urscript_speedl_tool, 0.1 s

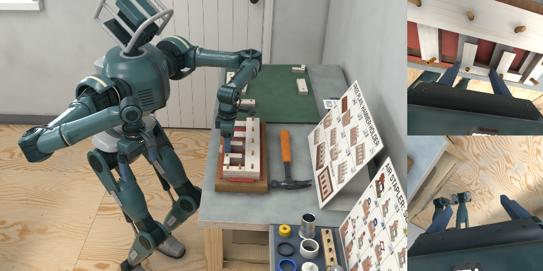R -224 857 1086, 0 100 0, -59 0 -81, 110. L 63 958 1339, 0 100 1, -11 1 -99, 68. Base. Camera 1899, -2 56 83, 100 3 0

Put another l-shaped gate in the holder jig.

speedl(in_tool([0.000, 0.000, 0.000, 0.00, 0.00, 0.00]), a=5) # right
rq_move(0) # right
speedl(in_tool([0.008, -0.042, -0.145, 0.00, 0.00, 0.00]), a=5) # left
rq_move(98) # left
set_base([0.000, 0.000, 0.00])
